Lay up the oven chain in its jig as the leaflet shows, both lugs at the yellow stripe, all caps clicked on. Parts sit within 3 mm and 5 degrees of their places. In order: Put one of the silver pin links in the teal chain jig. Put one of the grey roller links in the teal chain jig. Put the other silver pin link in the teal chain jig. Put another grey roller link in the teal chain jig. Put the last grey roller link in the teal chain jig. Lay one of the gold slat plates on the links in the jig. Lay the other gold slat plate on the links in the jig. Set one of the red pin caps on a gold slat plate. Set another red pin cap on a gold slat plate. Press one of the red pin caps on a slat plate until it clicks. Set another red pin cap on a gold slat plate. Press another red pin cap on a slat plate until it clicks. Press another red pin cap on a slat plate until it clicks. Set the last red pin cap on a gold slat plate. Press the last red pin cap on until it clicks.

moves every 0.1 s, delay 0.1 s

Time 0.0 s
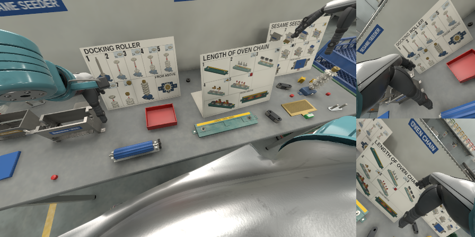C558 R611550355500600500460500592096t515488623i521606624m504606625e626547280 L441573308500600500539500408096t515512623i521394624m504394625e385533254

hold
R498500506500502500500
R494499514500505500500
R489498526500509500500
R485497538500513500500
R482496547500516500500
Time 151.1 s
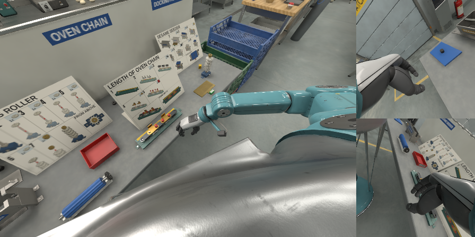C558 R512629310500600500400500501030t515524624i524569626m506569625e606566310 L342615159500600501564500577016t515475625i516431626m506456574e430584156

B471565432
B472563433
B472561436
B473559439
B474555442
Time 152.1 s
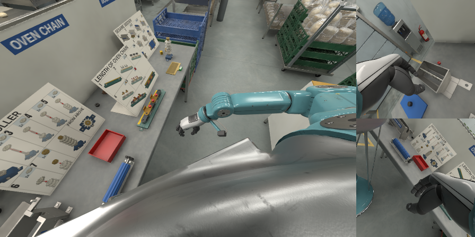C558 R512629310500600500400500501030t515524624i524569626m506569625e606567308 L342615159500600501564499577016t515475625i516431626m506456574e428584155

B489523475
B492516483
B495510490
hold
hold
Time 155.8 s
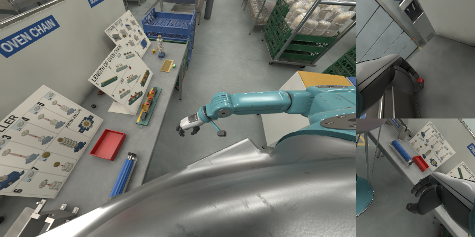C558 R512629310500600500400500501030t515524624i524569626m506569625e606566304 L321656143500600500524500597006t515468625i515438626m506456574e397585177

L500503500t501495498i501506498m500500499
Lt501491497i501509497m500500497
Lt501489497i502511497
Lt501489497m500500497
Lm500500497
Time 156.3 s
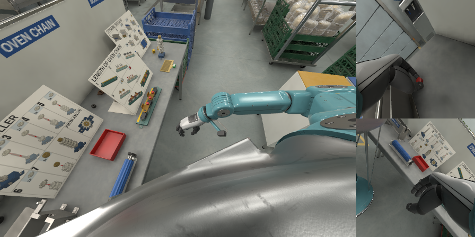C558 R512629310500600500400500501030t515524624i524569626m506569625e606566304 L321657143500600500524500597004t515467624i516440626m506456571e396585177

L500500500m500500497
L500492500
L501482500m500500497
L500470500
L500463501
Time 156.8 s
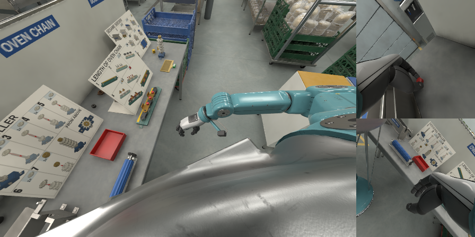C558 R512629310500600500400500501030t515524624i524569626m506569625e606566304 L321652143500600500524500597005t515468624i516440626m507456567e399585173

L499459507501504500500m500500497
L499457514501509500500
L500455523500514500500e511495483
L502454530500517499500t502489497m500499498e510493484
L504458537500519499500e509495487
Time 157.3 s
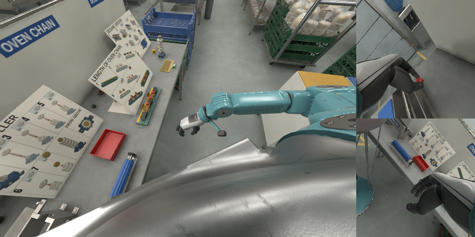C558 R512629310500600500400500501030t515524624i524569626m506569625e606566304 L321629151499600500538500592005t515467624i516440626m507456564e405582165

L507464542500519499500e507497491
L511471546500520499500
L513476549501520499500
L516482551501520499500
L518487553501520499500
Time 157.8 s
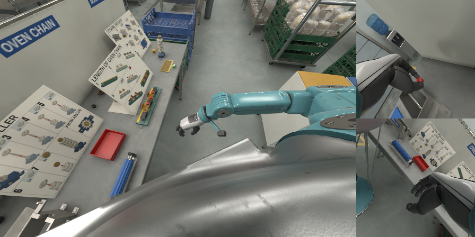C558 R512630310500600500400500501030t515524624i524569626m506569625e606567304 L326613171500600500565500576005t516467624i516440626m507455563e408582162

L519491554501520500500e501501500
L520494554501519500500
L522497554500519499500
L524499554500519499500
L524501553501519499500
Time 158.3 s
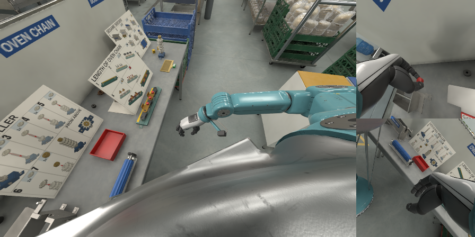C558 R512629310500600500400500501030t515524624i524569626m506569625e606566304 L338608202500600499589501545005t516467624i516440626m507455563e408584163

L525502552501518499500e492500507
L526502552501518500500e490499508
L527503552501518500500e488500511
L528503552501518499500e485500514
L528504551501518499500
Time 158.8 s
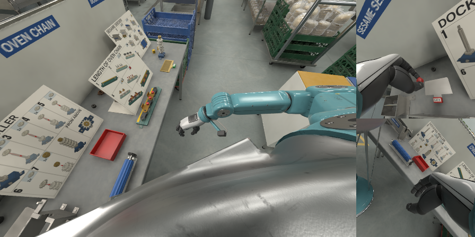C558 R512630310500600500400500501030t515524624i524569626m506569625e606567304 L350609226500600500599501517005t516467624i516440626m507455563e404584167

L529504550501518500500
L530504549501519500500
L531504549500519499500
L531504549500519499500
L531503549501518500500
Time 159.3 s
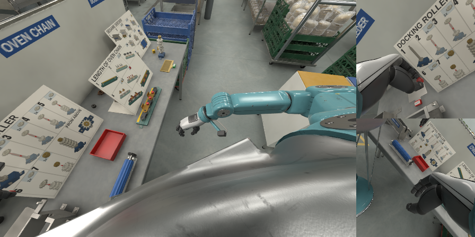C558 R512630310500600500400500501030t515524624i524569626m506569625e606567304 L366612252500600499599500484005t516467624i516440626m507455563e395584178

L532504549501518499500
L534504548501519499500
L534504548501519499500
L534504547501519500500
L535505547501519500500
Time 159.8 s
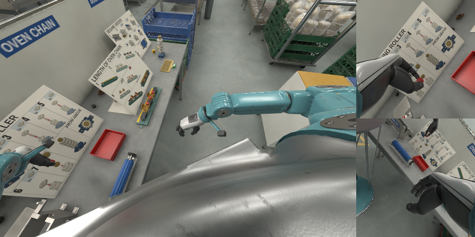C558 R512630310500600500400500501030t515524624i524569626m506569625e606567304 L383613277500600499588500452005t516467624i516440626m507455563e392589197

L535505546501519499500e506508538
L536505546500519499500
L536506545500519500500
L536507545501519500500
L536508544501518499500
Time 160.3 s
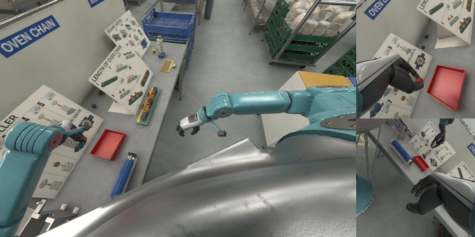C558 R512630310500600500400500501030t515524624i524569626m506569625e606567304 L402616301500600499567499425005t516467624i516440626m507455563e396594218

L536509544501518499500
L536511544501518499500
L536512544501519500500
L535514543501519500500
L535516543501518499500
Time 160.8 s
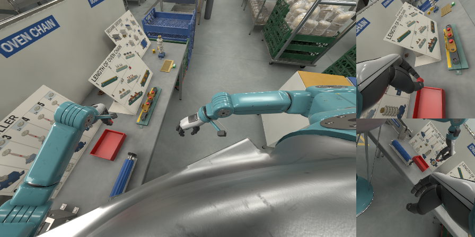C558 R512630310500600500400500501030t515524624i524569626m506569625e606567304 L422621324500600499538499408005t516467624i516440626m507455563e405595237

L534518543501518499500
L534520542501518500500
L533522541501518500500
L531523540500518499500
L525523534500518499500
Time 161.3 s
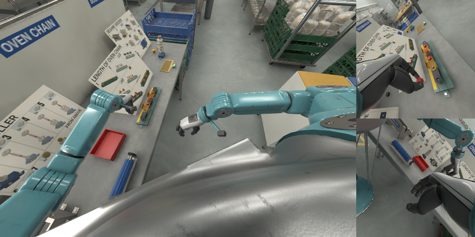C558 R512630310500600500400500501030t515524624i524569626m506569625e606567304 L442632348499600499502499400005t516467624i516440626m507455563e419589258

L519521527501517499500
L512517516501512499500
L505514508501508499500
L501512503
L500510501501501500500
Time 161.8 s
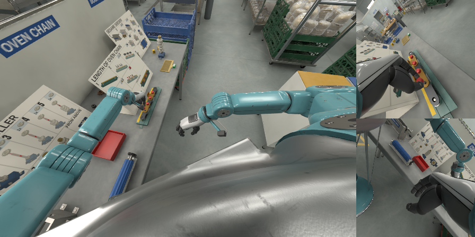C558 R512630310500600500400500501030t515524624i524569626m506569625e606567304 L449641358500600499480499402005t516467624i516440626m507455563e426584265

L500506499
hold
L499500500
hold
hold
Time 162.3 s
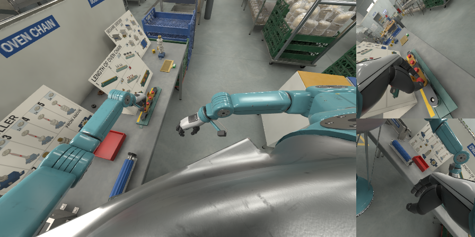C558 R512630310500600500400500501030t515524624i524569626m506569625e606566304 L449643358500600500479500402005t516467624i516440626m507455563e427584266

hold
L500502501
L499503502
L499505502
L500506501
L500506500
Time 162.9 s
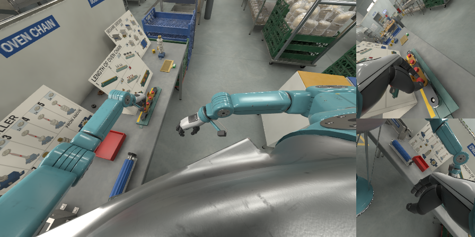C558 R512630310500600500400500501030t515524624i524569626m506569625e606566304 L449645359500600500479500402005t516467624i516440626m507455563e428584266

L500505500
hold
hold
hold
hold
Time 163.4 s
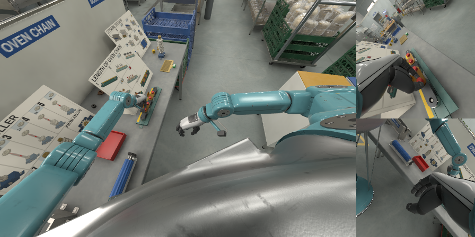C558 R512630310500600500400500501030t515524624i524569626m506569625e606567304 L449646359500600500479500402005t516468624i516440626m507455563e429584267

hold
Lt501495499i501505499
Lt500501500i500501500
L500500500i500499500
Lt500501500i500498500
Lt500502500i500498500
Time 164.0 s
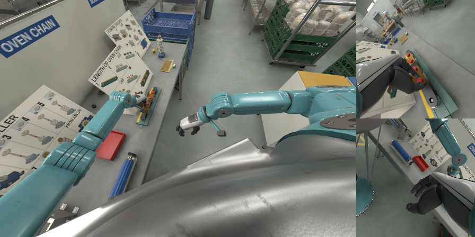C558 R512630310500600500400500501030t515524624i524569626m506569625e606567304 L449646359500600500479500402008t516470625i516438626m507455563e429584266

Lt500503500i500497500
L500497500t499507500i499493500m500502503
L501494499t499501500i499498500m500501504
L501491499m500501508
L501490500m500500508
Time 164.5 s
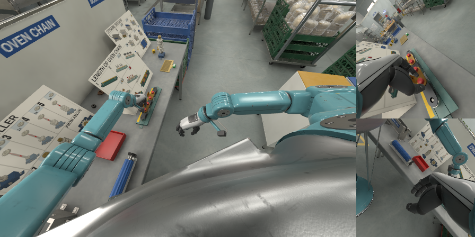C558 R512630310500600500400500501030t515524624i524569626m506569625e606567304 L449645359500600500479500402014t515474625i515433626m507456566e428584266

L501491505e497492506
L501494509m500500502e501487511
L502499511m499500502e507486513
L503502511e510488512
L502504507e508492509
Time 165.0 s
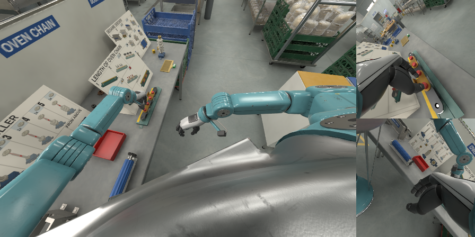C558 R512630310500600500400500501030t515524624i524569626m506569625e606567304 L450642363500600500479500402011t515472625i515435626m506457574e430578271

L500505502m500500501e504496504
L500506500e502497502
L500507500e502498502
L500508500e502498502
L499509499
